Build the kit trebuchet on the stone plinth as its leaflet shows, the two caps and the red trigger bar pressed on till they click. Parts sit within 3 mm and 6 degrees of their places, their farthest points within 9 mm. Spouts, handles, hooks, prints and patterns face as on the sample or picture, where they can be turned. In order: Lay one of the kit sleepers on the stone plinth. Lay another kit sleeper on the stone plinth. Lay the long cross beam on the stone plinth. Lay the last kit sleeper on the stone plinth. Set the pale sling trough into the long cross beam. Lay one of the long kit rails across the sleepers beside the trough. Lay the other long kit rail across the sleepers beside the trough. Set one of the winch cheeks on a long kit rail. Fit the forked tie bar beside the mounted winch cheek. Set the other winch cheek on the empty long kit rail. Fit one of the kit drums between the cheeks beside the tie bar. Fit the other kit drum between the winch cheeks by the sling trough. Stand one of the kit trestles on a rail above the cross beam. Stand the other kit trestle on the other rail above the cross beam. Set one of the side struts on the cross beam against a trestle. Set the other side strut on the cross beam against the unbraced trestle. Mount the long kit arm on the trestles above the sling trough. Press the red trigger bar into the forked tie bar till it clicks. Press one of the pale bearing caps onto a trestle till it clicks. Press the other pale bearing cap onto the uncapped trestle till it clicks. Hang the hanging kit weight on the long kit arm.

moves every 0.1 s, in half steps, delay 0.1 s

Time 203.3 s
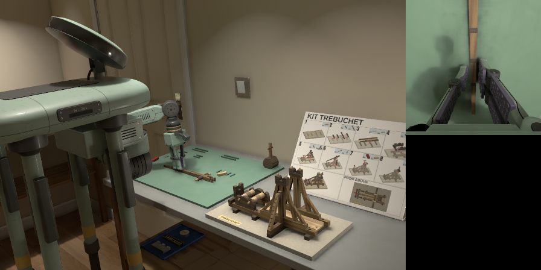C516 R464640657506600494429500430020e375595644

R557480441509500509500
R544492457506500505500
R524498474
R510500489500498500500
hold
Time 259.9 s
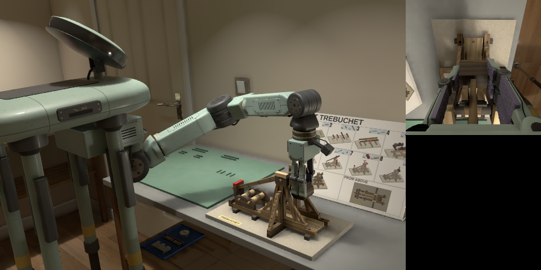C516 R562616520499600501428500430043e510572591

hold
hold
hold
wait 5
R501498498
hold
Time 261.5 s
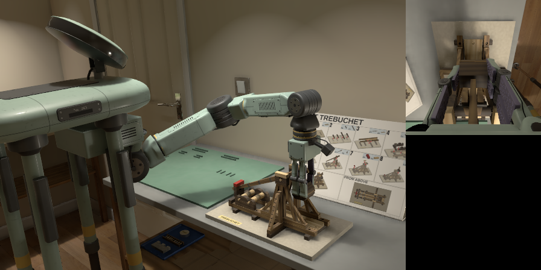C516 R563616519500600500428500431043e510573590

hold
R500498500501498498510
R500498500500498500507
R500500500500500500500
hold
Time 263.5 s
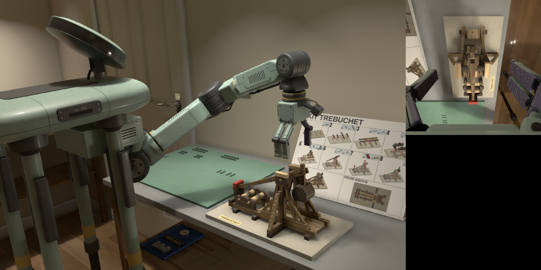C516 R557590524500600500428500431120e504561591

hold
hold
hold
hold
hold
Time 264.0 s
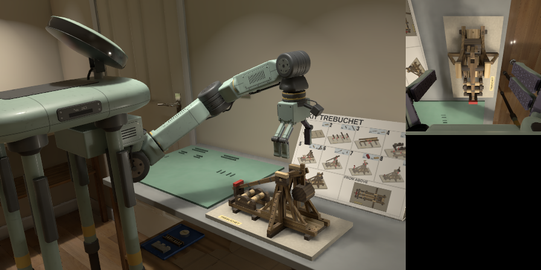C516 R557590524500600500428500431120e504561591

hold
hold
hold
hold
hold
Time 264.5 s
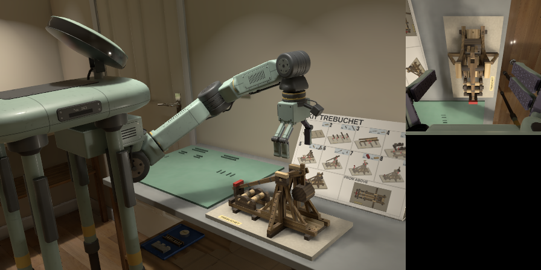C516 R557590524500600500428500431120e504561591

done
